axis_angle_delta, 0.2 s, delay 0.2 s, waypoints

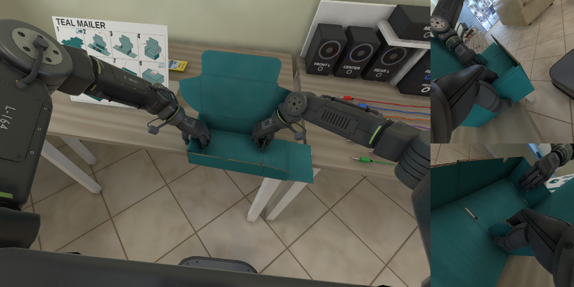R 530 -118 816, 1 -14 -99, -3 99 -14, 0, tips 15 33 104, 18 44 105, 3 42 103, -10 39 101, -21 41 91. L 494 107 832, -8 -6 -100, 10 99 -7, 25, tips 15 -22 104, 17 -57 104, 3 -62 104, -10 -68 102, -23 -73 92. Base. Head 5 55. Camera 121 9 1397, 57 5 -82, 9 -100 0

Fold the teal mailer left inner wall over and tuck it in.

right position: -0.1 -0.2 -0.9; rotation: -0.18 0.93 0.32 1.1; thumb: 0.0 2.1 -0.9; index: -0.1 -1.1 -0.5; middle: 0.0 -0.2 -0.1; ring: 0.1 -0.1 0.0; little: -0.1 -0.1 0.0
left position: 0.2 -0.6 -0.5; rotation: 0.99 -0.09 -0.05 7.7; gripper: 3.1; thumb: -0.4 0.2 0.0; index: 0.1 -0.5 0.1; middle: 0.0 -0.2 0.1; little: 0.0 -0.2 -0.1
base: 0.0 0.0 0.0
